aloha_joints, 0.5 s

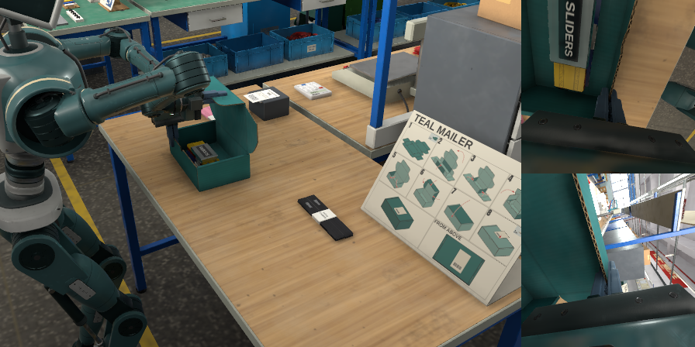R joints 107 16 -124 122 9 -96 35, 520 -49 246, 100 0 -9, 9 0 100, 2. L joints 82 30 -96 109 80 -82 -9, 395 74 66, 1 -1 -100, -100 0 -1, 3. Torso joints 428. Base. Camera 4 -1345 849, 37 76 -53, 89 -45 -1
[1.435, 0.522, -1.673, 1.910, 1.400, -1.436, -0.162, 0.02, 1.864, 0.281, -2.171, 2.129, 0.163, -1.682, 0.602, 0.02, 0.428, 0.000, 0.000, 0.000]

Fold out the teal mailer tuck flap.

[1.422, 0.520, -1.682, 1.902, 1.388, -1.429, -0.163, 0.00, 1.571, 0.199, -2.311, 1.858, -0.473, -1.961, 0.628, 0.01, 0.429, 0.000, 0.000, 0.000]
